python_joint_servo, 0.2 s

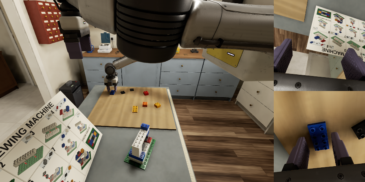R joints 54 36 -72 49 70 -69 -72, 605 -393 39, -1 0 -100, -100 9 1, 44. L joints 93 14 -78 70 88 -103 56, 614 49 442, 0 0 -100, 0 100 0, 94. Torso joints 479. Base. Camera 437 516 549, -3 -86 -50, -100 3 0
right.servo_j([0.950, 0.626, -1.252, 0.864, 1.230, -1.210, -1.258])
right.gripper.move(0.044)
left.servo_j([1.620, 0.241, -1.355, 1.215, 1.536, -1.801, 0.976])
left.gripper.move(0.094)
torso.move(0.479)
base.move(0.000, 0.000, 0.000)

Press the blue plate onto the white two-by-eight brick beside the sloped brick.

right.servo_j([0.938, 0.600, -1.249, 0.812, 1.228, -1.185, -1.283])
